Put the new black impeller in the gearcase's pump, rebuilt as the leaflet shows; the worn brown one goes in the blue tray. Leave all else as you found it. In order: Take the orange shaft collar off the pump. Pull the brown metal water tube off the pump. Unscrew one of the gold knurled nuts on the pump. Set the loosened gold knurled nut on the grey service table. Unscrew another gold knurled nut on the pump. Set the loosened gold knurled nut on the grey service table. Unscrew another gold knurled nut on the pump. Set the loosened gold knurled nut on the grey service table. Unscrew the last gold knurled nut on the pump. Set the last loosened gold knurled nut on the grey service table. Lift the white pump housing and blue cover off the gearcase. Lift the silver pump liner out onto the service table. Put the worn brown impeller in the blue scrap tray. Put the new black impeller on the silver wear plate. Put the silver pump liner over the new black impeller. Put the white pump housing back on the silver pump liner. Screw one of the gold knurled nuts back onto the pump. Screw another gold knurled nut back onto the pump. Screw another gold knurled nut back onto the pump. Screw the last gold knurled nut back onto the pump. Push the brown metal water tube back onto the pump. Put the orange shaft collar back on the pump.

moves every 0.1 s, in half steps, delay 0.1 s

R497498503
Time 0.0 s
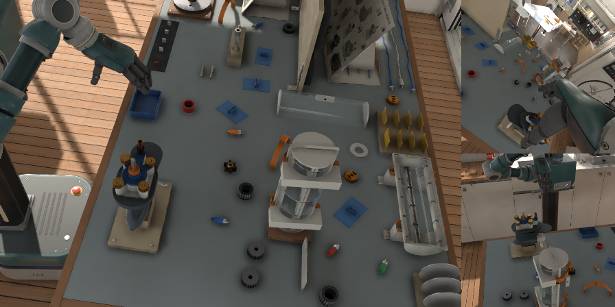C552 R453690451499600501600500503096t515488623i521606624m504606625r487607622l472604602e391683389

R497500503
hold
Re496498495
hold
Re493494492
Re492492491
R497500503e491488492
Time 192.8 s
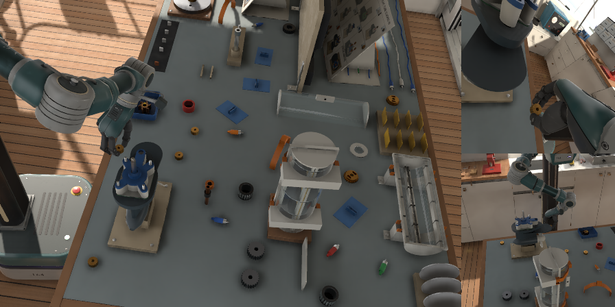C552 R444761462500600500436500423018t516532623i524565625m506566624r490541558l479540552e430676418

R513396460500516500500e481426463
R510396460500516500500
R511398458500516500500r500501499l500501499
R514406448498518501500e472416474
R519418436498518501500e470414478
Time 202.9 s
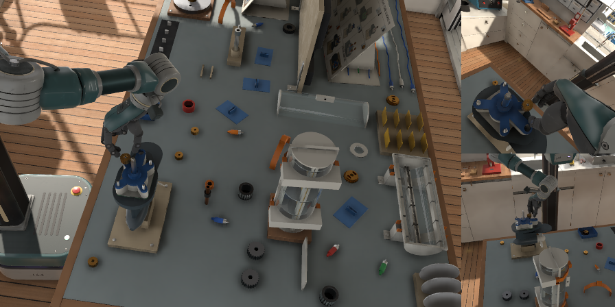C552 R454728433508599486401506484026t515527625i524568625m506567626r490540566l479539560e417650401

R497500423
R530500443
R545500482t513509500
R529498546t504505500
R497498588t502501500e536494532
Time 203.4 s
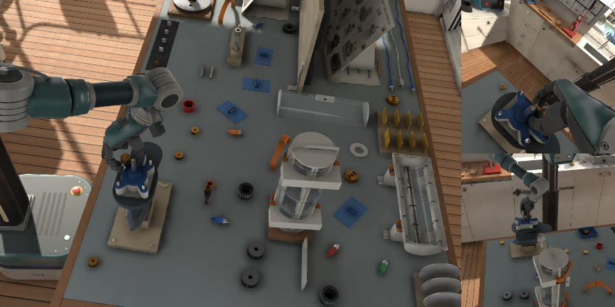C552 R459728423508599487401506485027t515526625i524567625m506568626r490540566l479539560e414651398

R464498568t499500500
R452498518t499499500
R468500457
R497500423
R530500443
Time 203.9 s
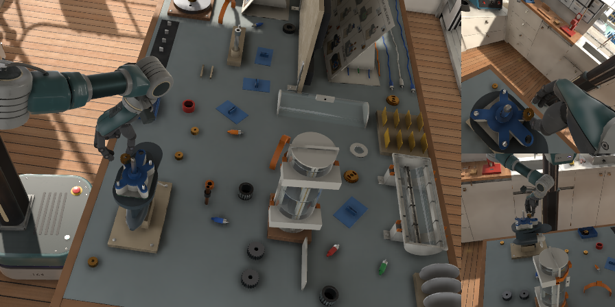C552 R452728428509599487402507484030t506522624i524567625m506567626r490540566l479539560e413651398

R545500482t512509500
R528498547t504505499
R497498588e535496531
R466498567t499500500e504492505
R451498516
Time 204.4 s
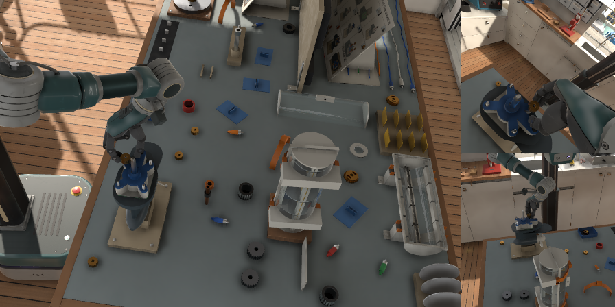C552 R457728432508599487401506484028t516527624i525571626m506568626r490540566l479539560e417651401

R466500455
R493500424
R503500442
Rt514509500
R493500495t508511499
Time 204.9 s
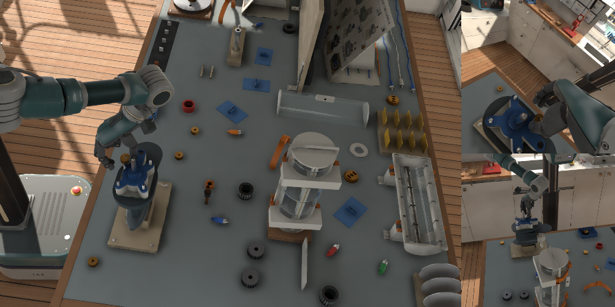C552 R453728422509599487402507484030t513522625i524567625m506567625r490540566l479539560e410651395

Rt502503500
Rt499500500
Rt498498500
R501500504
R500500506
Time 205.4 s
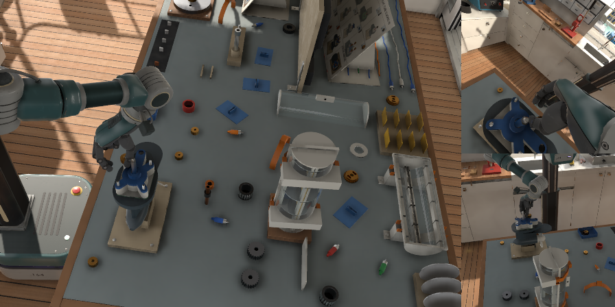C552 R453728422509599487401506484026t516527624i524567625m506567625r490540566l479539560e410651395

hold
R498498504
Rt499500500
hold
R508498503
R532498504
R542498521
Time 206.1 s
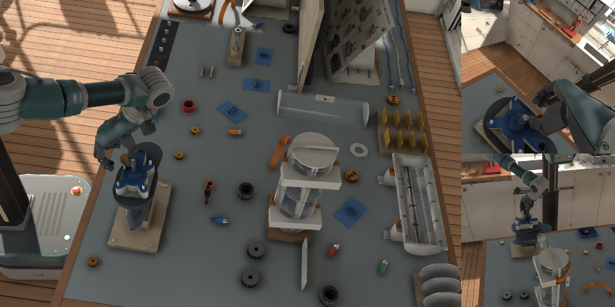C552 R454728422509599487401506484026t515526624i524567625m506567625r490540566l479539560e411651396

R520500562
R486500581e527494525
R460498551i499499500m499491497
R455498497i498494499m500498499
R474500440
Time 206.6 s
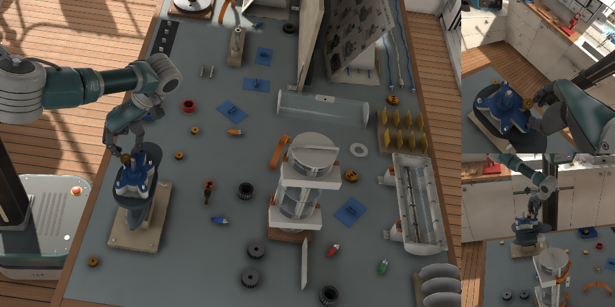C552 R455728434508599486402506484027t515526624i524568625m506567625r490540566l479539560e417650401

R505498427
R539500453t506502500
R544502499t514507500
R520498562t504503500
R485496587t501501500
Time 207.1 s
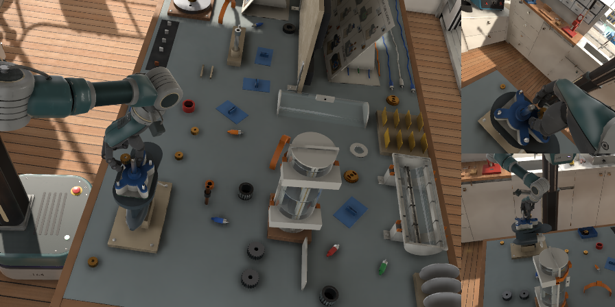C552 R459729423508599487401506484027t515526624i523567625m507569625r490540566l479539560e415651399

R459498554t499500500m499492498
R455498500
R476500442t499500500i500499500e461498467
R507500425e475498480
R536500453e508500506
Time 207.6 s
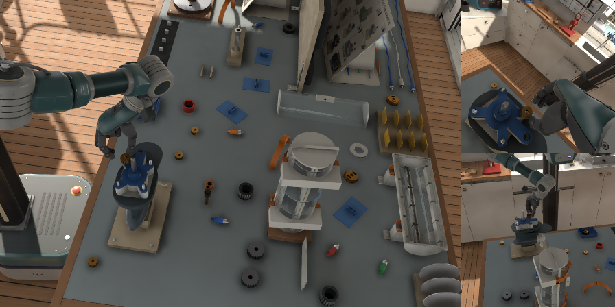C552 R452728429509599487402507484029t510524624i523567625m506567625r490540566l479539560e413651397

R541500502t509508499
R521498564t502503500
R494498579504500502500t500501500m500499500
R485498529519500510500
R487500479522486516500t499499500i498493499
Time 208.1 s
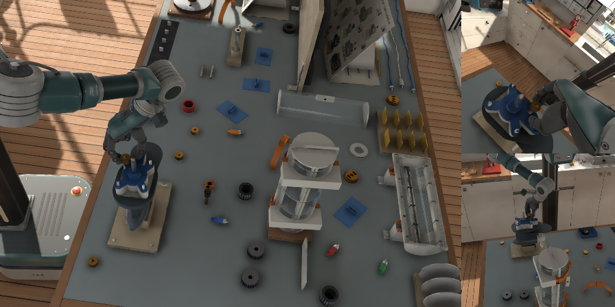C552 R458729431507599488401505484030t516527624i525574626m507569626r490540566l479539560e418651401

R491502471504450507500i499494499
R495500491489420499500
R497498505490408501500i500499500e509484511
R497498508492406507500
R497500505494406508500i501501500
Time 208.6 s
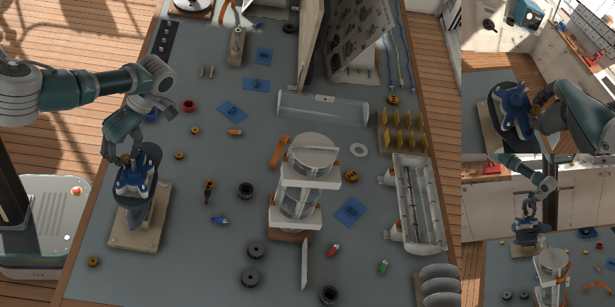C552 R456729428504600494421500439026t515526624i523566625m507567625r491540566l479539560e417650401

R497500503495422507500
R497498503497458503500
hold
hold
hold
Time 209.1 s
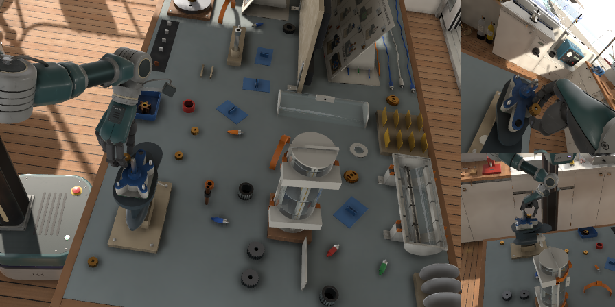C552 R456729428504600493464495407026t515526624i524567625m507567625r491540566l479539560e415648400

hold
hold
R496498498
hold
hold
hold
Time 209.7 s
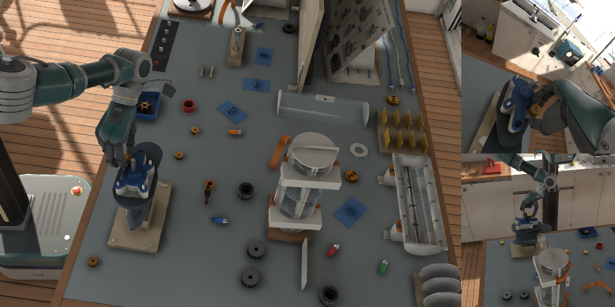C552 R456729428504600493464495407027t515526624i524568625m507567625r491540566l479539560e415648399

Rt500503500i500497500m500497500
Rt500505500i500495500m500495500
Rm500495500
Rt500499500m500499500
Rt501508498i499496499m500496498r500500499l500500499
Rt502517495i498493498m499493497r500500497l500500497
R497500503502508499500t502523492i498490496m499490495
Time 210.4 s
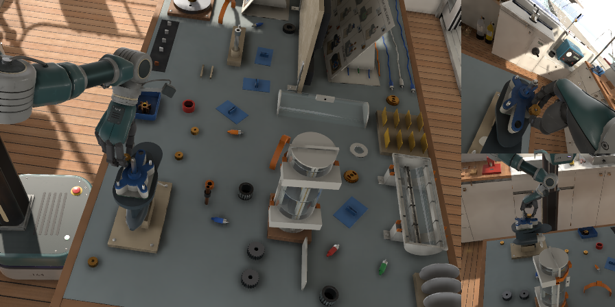C552 R456729427504600493464495407020t515529624i524564625m507563625r491540565l479539559e415648399

R497500503502542496500r500500497l501500497e508502506
R496498501503576495500t502522493i498488496m500490496r500500497l501500497
R497498503505590493500t503521493
R496498501506592492500t506519494i498491498m500491497r499500497l500500498
R494500502506592492500t507517495i498492498r499500497l500500498e495510494
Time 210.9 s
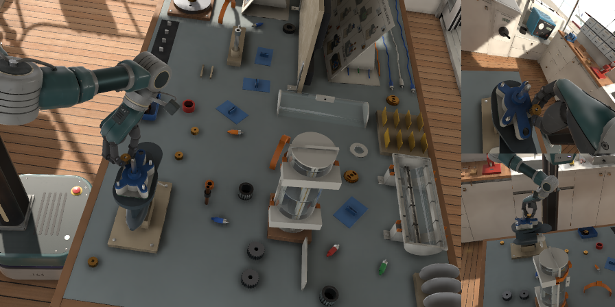C552 R456729427504600493420499440017t511531624i524562625m506563625r491540561l480539555e416650400

R495500504505584493500t508519494i498492498l500500498
R497498503502550496500t509522492i498490496m499490496r500501498l500501498
R499498498500518497500t510522492i498489496m499493497
Rr500501499l500501499
R497498500r500501499l500501499
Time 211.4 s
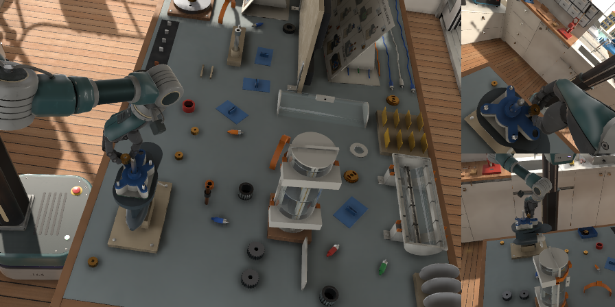C552 R456729428504600493401503485015t510532623i524563625m506560624r490541557l479540552e415652399

Rt508515496i498492498m500495498
Rt502504499i499498499m500499499l500499500
Rt500499500i500501500m500501500r500499501l500499501
Rt500499500i500501500m500502500
Rt501499500i500502500m500502500
Rt501498500i500503500m500503500
Rt503494500i500506500m500507500r500500502l501500501
Rt505491500i500506500m500509501r500499503l501499504
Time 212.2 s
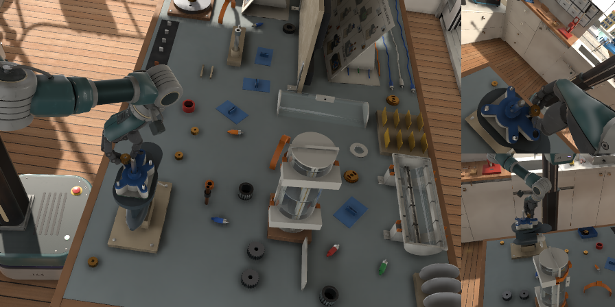C552 R456729428505600493401504485021t508528624i524565625m506563624r490540558l478540552e414652399

Rt505493500i500505500r500501504l500499503
Rt503497501m501504501r500500504
R497492503l500500502
R497468503t501501500r500500502
R500444506500498500500t501501500r500500502
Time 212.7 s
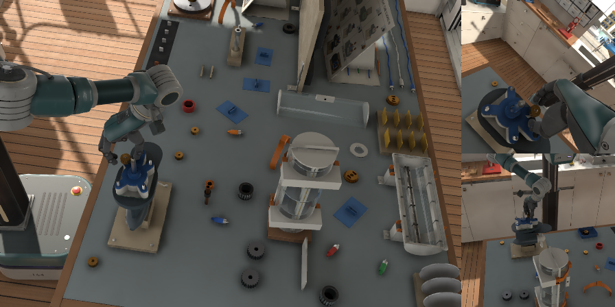C552 R456728427505600493401504485037t514521624i524572625m506572625r490540563l478539556e414651398

R507430518500492500500r500500502l501500502
R517436535501482502500r500500502
R533476559500470503500l500500502
R547518578500458503500
R551538586500454503500
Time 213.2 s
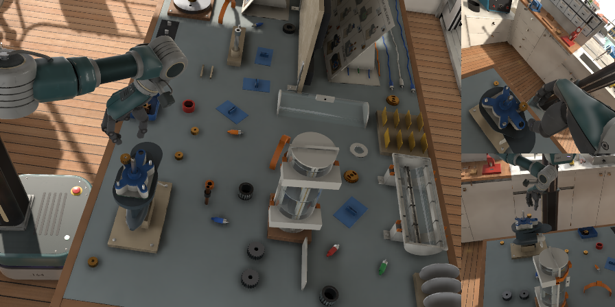C552 R460715434505600495404503472036t515522624i524572625m507572625r490540566l479539559e418646403

R549540584501454502500e563508578
R545546580501452502500
R543554574501450502500
R539568567501450502500
R533578556500450503500
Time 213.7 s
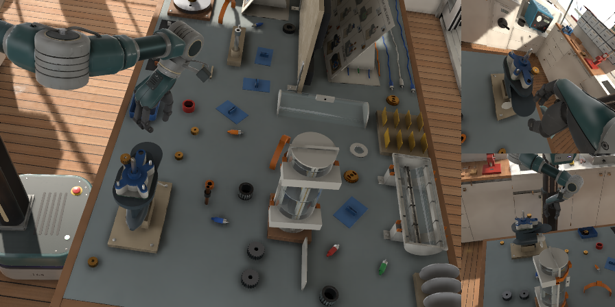C552 R473728457504600498426501433036t515522624i524572625m507572625r490540566l478539559e435651424

R527588546500450503500
R521592537501452502500
R519596534500454500500
R520596533498454501500
R520596533498454501500
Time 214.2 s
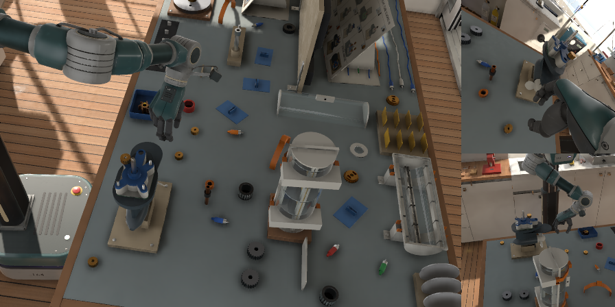C552 R481752469501600500463500407036t515522624i524572625m507572625r490540566l478539559e442663440

R516592528498460501500
R509578516500476500500
R501558504e493552517
R497530500e492536499
hold
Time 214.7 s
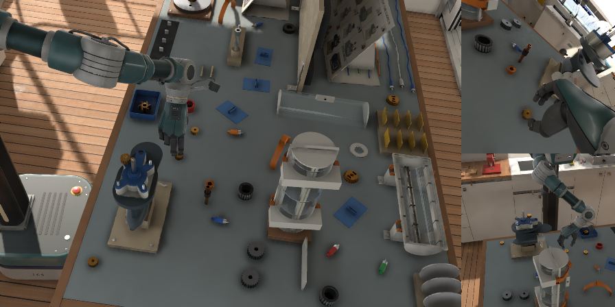C552 R484775475499600500490500401036t515522624i524572625m507572625r490540566l478539559e442678451

hold
R498498501
R498504501
R497522503500498500500e495528510
R495538504e491544514
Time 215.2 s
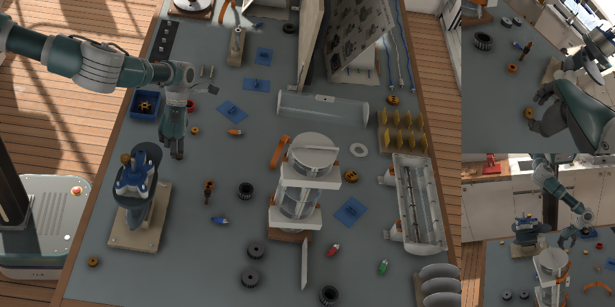C552 R484776475500600500489500401036t515522624i524572625m507572625r490540566l478539559e442680451

R497538503e491540514
R498526501
R498512501
hold
hold
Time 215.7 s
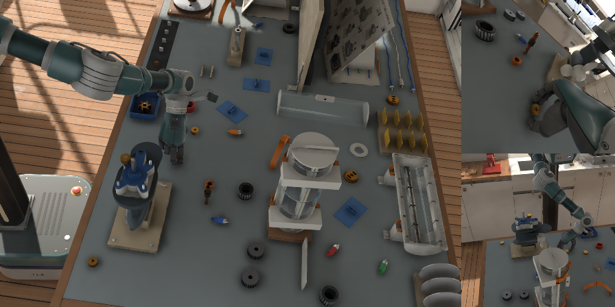C552 R484784475500600500490500400036t515522624i524572625m507572625r490540566l478539559e440687453

hold
Rm500499500
Rt500505500i500496500m500495500
hold
Ri500496500m500495500
Rt500505500i500496500m500495500
Ri500496500m500495500
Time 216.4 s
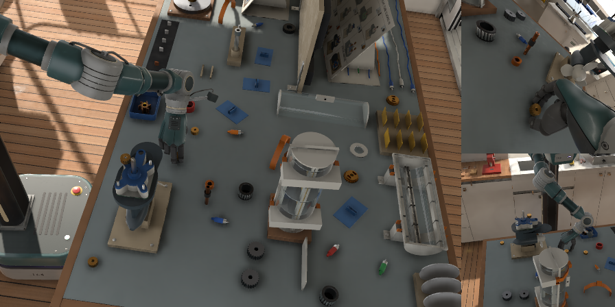C552 R484784475500600500490500400027t515526624i524568625m507567625r490540566l478539559e440687453

Rt500505500i500496500m500495500
Rt500505500i500495500m500494500
Rt500501500i500495500m500500499
Rt500502499i499500500m500498499
Rt501509498i499498499m499495498r500500499
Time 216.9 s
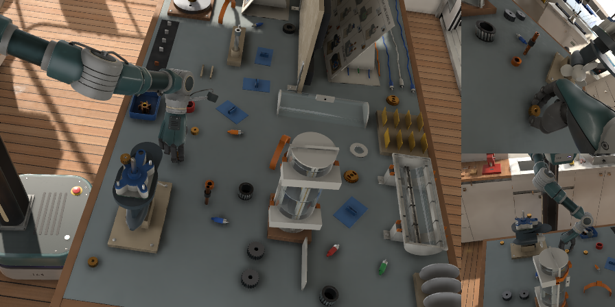C552 R484784475500600500490500400020t515528625i524562626m507563626r490540566l478539559e440687453

R497502503t502516495i499495498m499492497r500500497l501500497
Rt502520494i499492497m499491496
Rr500500497
R499500498t501518495r500500497l501501497
R499484498
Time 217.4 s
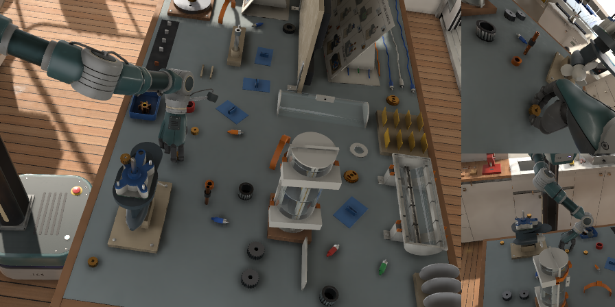C552 R484784475500600500490500400017t515530624i524562625m506561625r490540562l479539556e440687453

R497460500r500500497
R497430503499502498500r500500497l500500498
R497408503
R497396503500504500500
R497394503r499501498l500501499
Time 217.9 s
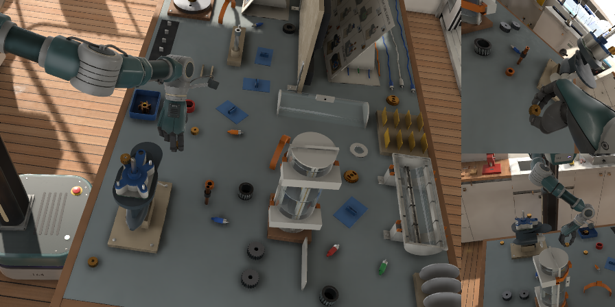C552 R484768475501600500489500401017t515530624i524563625m506561625r491540558l479540553e441678447

R496396501500504503500
R497396500
R492398488498502501500r500501499l500501499
R488404471500504500500
R484416448e481428450
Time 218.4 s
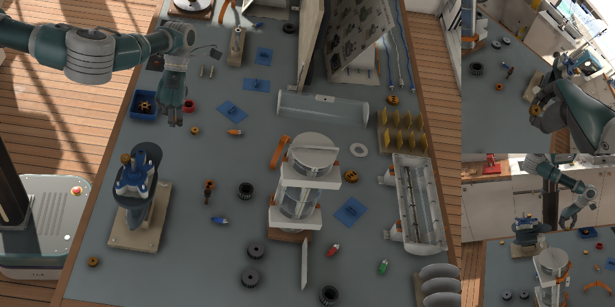C552 R483740473500600499487500401017t515530624i524563625m506561625r490541557l478541551e441662439

R481432429t500517495m500492497r500502499e473436441
R479444418498504501500e462456429
R476454412e458472428
R475456410e451476426
R475458410500502500500e448476431
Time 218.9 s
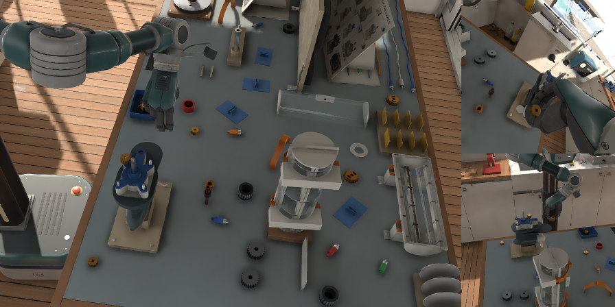C552 R479723451500600500485500401017t514530624i524562625m506562625r490543556l478542551e433648421

R475456410501504502500e445482434
R474456412e442488436
R475458410498502501500e442490442
R475458410497504500500e440494446
R475464410e438496450
